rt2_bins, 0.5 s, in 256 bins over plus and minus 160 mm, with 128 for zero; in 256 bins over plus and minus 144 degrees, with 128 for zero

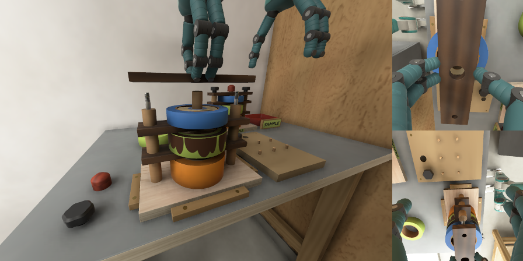R 403 -327 1073, 0 0 -100, -100 8 0, 124, tips 0 -71 146, 12 70 147, -12 71 147. L 409 -140 1035, 0 0 -100, 100 -8 0, 42, tips 0 29 144, 12 -30 146, -12 -30 146. Base. Head -25 18. Camera 188 -39 1011, 86 -39 -32, -42 -91 0

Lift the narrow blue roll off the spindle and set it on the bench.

0 129 171 110 128 128 128 5 128 128 128 128 128 128 128 128 128 169 169 124 128 128 128 200 128 128 128 128 128 128 128 128 128 128 128 128 128 128
